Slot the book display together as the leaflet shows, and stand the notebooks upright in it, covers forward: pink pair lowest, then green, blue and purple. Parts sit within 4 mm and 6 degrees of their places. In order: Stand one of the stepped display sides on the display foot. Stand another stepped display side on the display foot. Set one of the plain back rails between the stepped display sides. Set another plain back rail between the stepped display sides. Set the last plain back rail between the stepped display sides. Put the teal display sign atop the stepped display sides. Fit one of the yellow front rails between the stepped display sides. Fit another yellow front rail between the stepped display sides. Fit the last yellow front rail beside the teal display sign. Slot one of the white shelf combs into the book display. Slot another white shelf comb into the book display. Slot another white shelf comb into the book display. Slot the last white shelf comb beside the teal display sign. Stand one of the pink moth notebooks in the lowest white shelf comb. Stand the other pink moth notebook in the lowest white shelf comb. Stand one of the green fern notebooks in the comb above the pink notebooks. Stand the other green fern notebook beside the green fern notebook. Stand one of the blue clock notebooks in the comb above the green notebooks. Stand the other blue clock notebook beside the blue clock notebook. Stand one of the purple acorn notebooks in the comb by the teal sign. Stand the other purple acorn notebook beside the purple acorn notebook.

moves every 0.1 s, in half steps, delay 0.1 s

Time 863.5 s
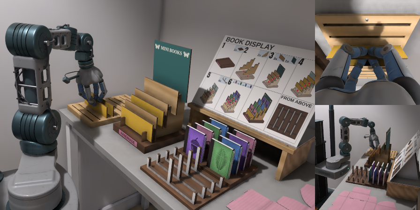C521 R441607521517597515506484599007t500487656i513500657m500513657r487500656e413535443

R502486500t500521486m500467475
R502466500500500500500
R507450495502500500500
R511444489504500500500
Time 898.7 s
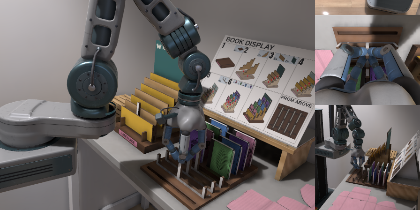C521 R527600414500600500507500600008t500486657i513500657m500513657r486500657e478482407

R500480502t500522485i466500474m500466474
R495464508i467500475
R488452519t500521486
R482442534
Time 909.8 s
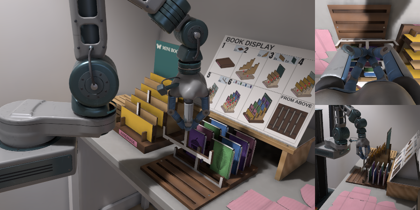C521 R529579427511599509507490599006t500488656i513500657m500514657r487500657e459482406

R469410563
R468416569498500504500
R467430581
R465446595
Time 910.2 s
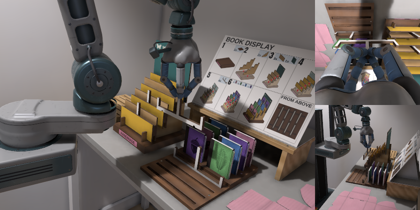C521 R522560440510599507508492599006t500488656i513500657m500514657r487500657e450484407

R467464603500500502500
R466476605500502502500
R468486605
R468492603
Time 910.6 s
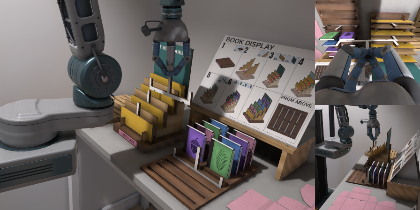C521 R515551461509599506509493599006t500488656i513500657m500514657r487500657e451483413

R472496593502500502500
R475500582
R483506566
R488510551
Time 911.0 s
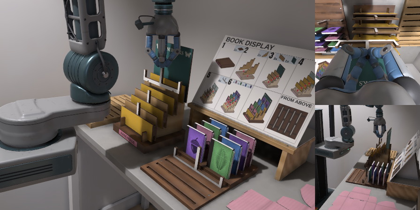C521 R508550481508600506509493599006t500488656i513500657m500514657r487500657e455482423

R495516532
R501518512t500521486i464501473m500464471r535501473
R502512502500500500500
hold
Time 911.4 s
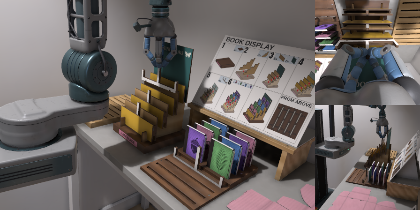C521 R507553488508599506509493599006t500488656i513500657m500514657r487500657e457482428

hold
hold
R500500500
R502504502502500500500
R502508502
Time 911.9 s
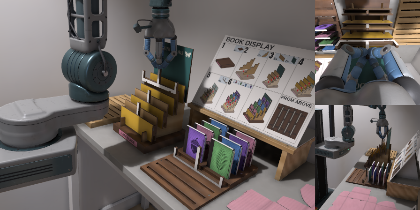C521 R507553488508599506509493599006t500488656i513500657m500513657r487500657e457482428

R504510502502500500500
R504510502502500498500
R502512500
R500512500
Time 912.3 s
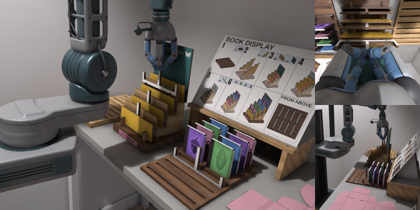C521 R508556489508599508509491599006t500488656i513500657m500513657r487500657e457482428

R500510500
R500510500
R500512500
R500512500
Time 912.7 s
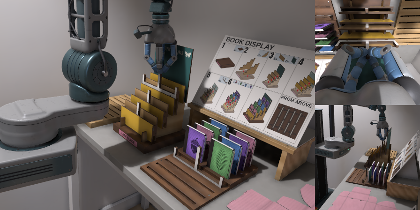C521 R508558489508599508509491599006t500488656i513500657m500513657r487500657e457482428

R500512500
R500510500
R500510500
R500512500
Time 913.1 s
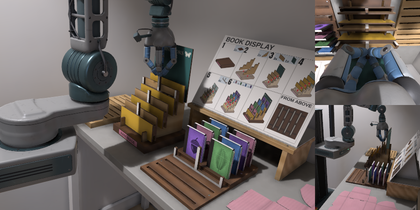C521 R508560489508599508509491599006t500488656i513500657m500513657r487500657e458482429

R500512498
R500512498
R500510500
R500512500
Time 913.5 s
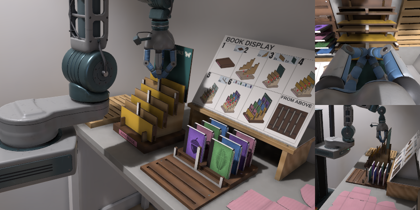C521 R508563489508599508509491599006t500488656i513500657m500513657r487500657e458482429

R500512500t500521488i464501473m500463471r535501474
R500512500i464501473r535501474
R500510500t500521487i464501473r535501474
R500510500i464501473r535501474
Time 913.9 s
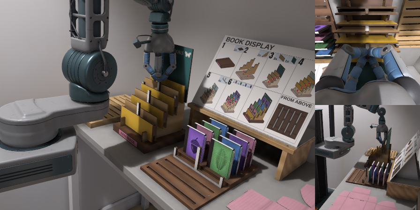C521 R508565489508599508509491599006t500488657i513500657m500513657r487500657e459482430

R500510500i464501473r535501474
R500512500i464501473r535501474
R500510498i464501473r535501474
Ri464501473r535501474
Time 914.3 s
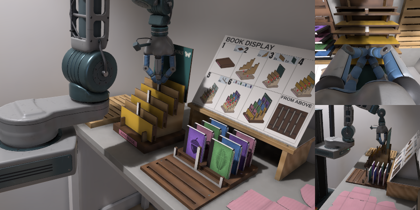C521 R508568489508599508509491599006t500488657i513500657m500513657r487500657e459482430

R500500500i464501473m500463470r535501474
Ri464501473r535501474
Ri464501473r535501474
Ri464501473r535501473
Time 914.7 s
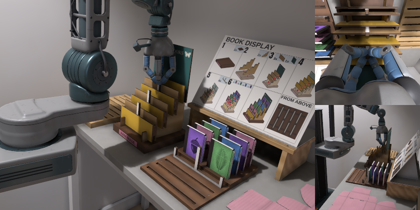C521 R508568489508599508509491599009t500487657i514500658m500514658r486500657e459482430

Ri464501473r535501474
Ri464501473r535501474
Rt500514492i475501484m500474482r525501484
Rt500503498i494500497m500493497r506500497
Rt500498500i502500500m500502500r498500500
Rt500497500i503500500m500503500r497500500
Rt500495500i506500500m500505500r495500500
Rt500495500i506500499m500505499r495500499
Ri504500500m500503500r496500500
Rr499500500
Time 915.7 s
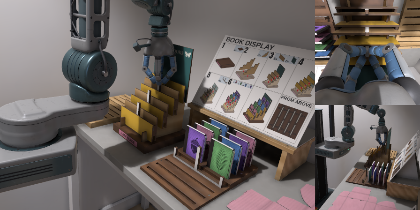C521 R508568489508599508509491599018t500482657i519500657m500519657r481500657e459482430

R498496498
R494482495
R495470487
R501464472
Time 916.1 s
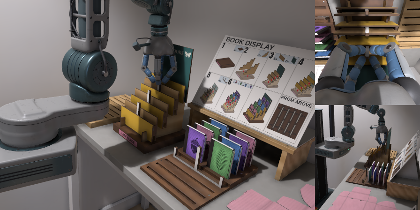C521 R507565488508599508509491599021t500480657i520500658m500520657r480500657e458482428

R512468449
R523472422502500500500
R533478405
R539490398
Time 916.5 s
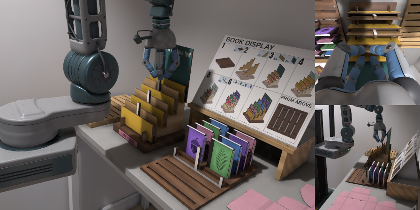C521 R509560478509599509509491599021t500480657i520500658m500520657r480500657e455482421

R543508400498498500500
R547528407498498498500
R548544411500500498500
R547558419500500498500
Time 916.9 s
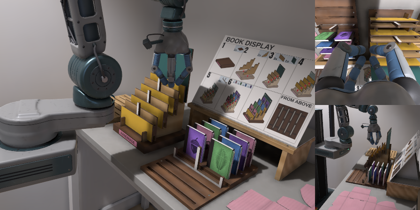C521 R518561457509599509508490599021t500480657i520500658m500520657r480500657e453483412

R547566425
R548572429500500496500
R550574433501500494500
R549574437
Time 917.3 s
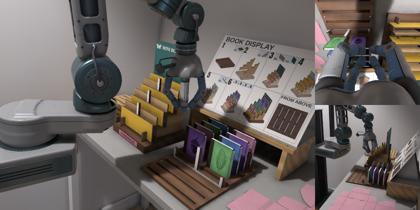C521 R530576439511599510508489599021t500480657i520500658m500520657r480500657e463482409

R544570445502498496500
R539566452
R530558463
R518548480
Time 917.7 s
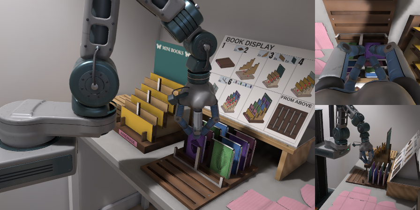C521 R539591428512599512506488599021t500480657i520500658m500520657r480500657e478482408

R507542493
R500536498
R500528500
R500516502500500498500
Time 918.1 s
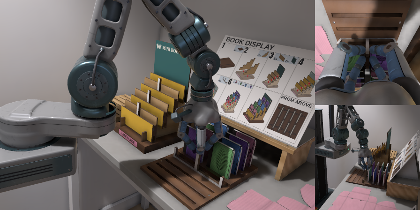C521 R541599426512599511507488599021t500480657i520500658m500520657r480500657e483484408

R500504502
hold
hold
Rt500504500i495500500m500495500r504500500
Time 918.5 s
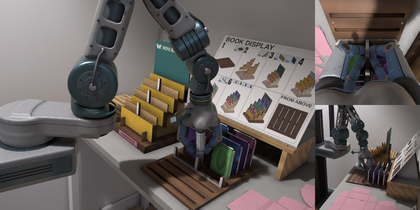C521 R541601426513598512506488599021t500480657i520500658m500520657r480500657e484484408

hold
Rt500504500i495500500m500495500r505500500
Rt500504500i495500500m500495500r505500500
Rt500504500i495500500m500495500r505500500
Rt500501499i497500498m500497498r503500498
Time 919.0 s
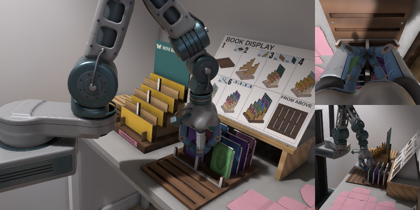C521 R541601426513598512506488599011t500485657i515500658m500515658r485500658e484484409

Rt500510493i482500489m500482489r517500489
Rt500519488i470500479m500470479r530500479
R500496500t500523485i465500473m500465473r535500473
R500478502t500522486i466500474m500466474r534500474
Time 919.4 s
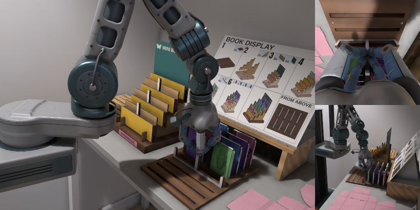C521 R541601426513598511506488599007t500486656i513500657m500513657r487500657e484484409

R498456504r534500475
R491436511m500467475
R484420518500500498500
R477406526
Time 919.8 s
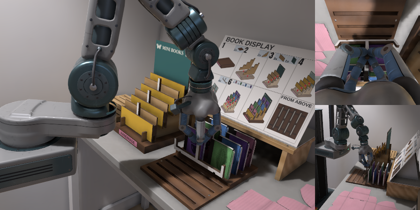C521 R540590428514598512507487599007t500487656i513500657m500512656r487500656e477482408

R473400529502500498500
R472398531504500496500
R472400533505502494500
R470402539507502491500
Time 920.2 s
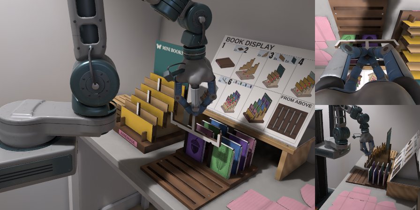C521 R534569434517598513506485599007t500487656i513500657m500512656r487500656e460482406

R467408547509500489500
R468412555507500493500
R466422567
R467440583502500498500
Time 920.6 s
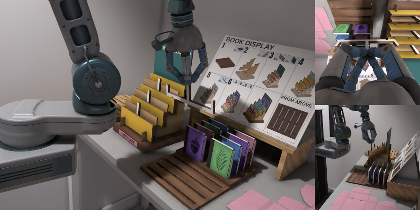C521 R527550444523596518506480598007t500487656i513500657m500512656r487500656e446485404

R466456593502500496500
R463470599504500496500
R463482603506500497500
R463492601507502495500
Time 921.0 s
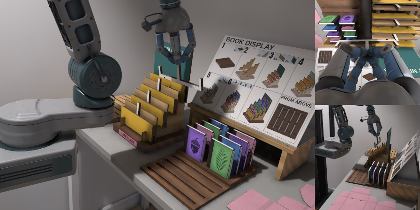C521 R519541464525595520506478597007t500487656i513500657m500512656r487500656e445486408

R465496595507502495500
R468500585505500494500
R476504572505500494500
R481508558504500496500
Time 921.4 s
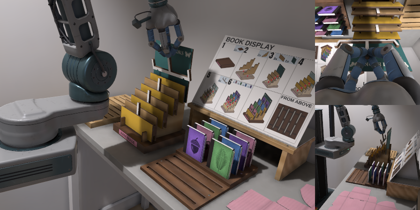C521 R512541483529593523506474596007t500487656i513500657m500512656r487500656e445485414

R487510543504500498500
R495516524
R501518508
hold
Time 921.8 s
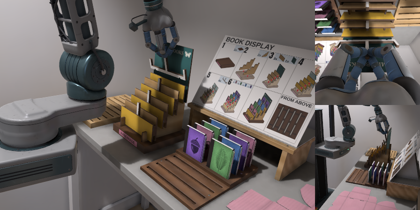C521 R510543491530592525506472596007t500487656i513500657m500512656r487500656e446484418

hold
R500500500
hold
R500502500
R502504502
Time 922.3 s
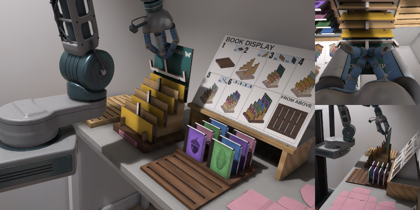C521 R510544491530592525505472596007t500487656i513500657m500512656r487500656e446484418

R504508504
R506510505
R506510505502500498500
R506508503
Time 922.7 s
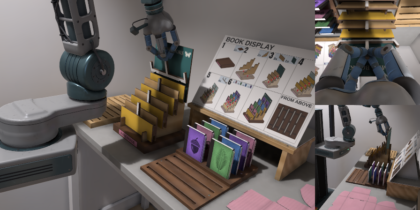C521 R511546492530592525505472596007t500487656i513500657m500512656r487500656e447483419

R504508502
R502510502
R500512500
R500512500
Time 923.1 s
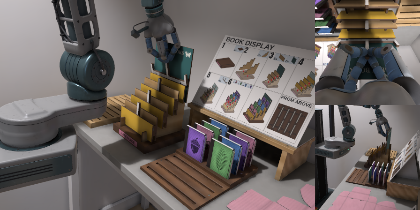C521 R512548493531592526505471596007t500487656i513500656m500512656r487500656e447483419

R500512500
R500510500
R500506500
hold
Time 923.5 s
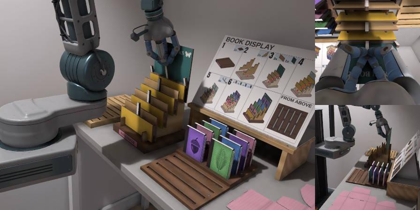C521 R512550493531592526505471596007t500487656i513500656m500512656r487500656e447483420

Rt500521487i466499474r534499474
hold
Rt500516491i473499482m500474482r527499482
Rt500506497i490500495m500491495r510500495
Rt500499500i501500500m500501500r499500500
Rt500497500i503500500m500503500r497500500
Rt500495500i504500500m500504500r496500500
hold
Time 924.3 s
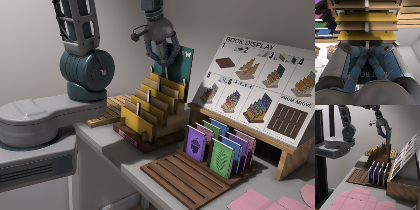C521 R512551493531592526505471596012t500484656i516500657m500515657r484500657e447483420

Rt500499500
Ri503500500m500503500r498500500
R498498498
R494486495
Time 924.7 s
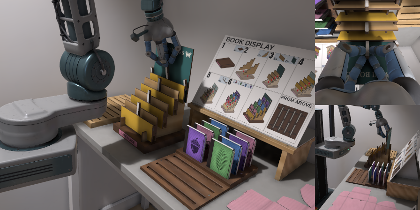C521 R512551493531592526505471596018t500482656i519500657m500518657r481500657e447483420

R491476489
R495472475498500502500t500498501i501500500m500501500r498500500
R505476456495500506500t500497501i502500500m500502500
R521482434493500507500
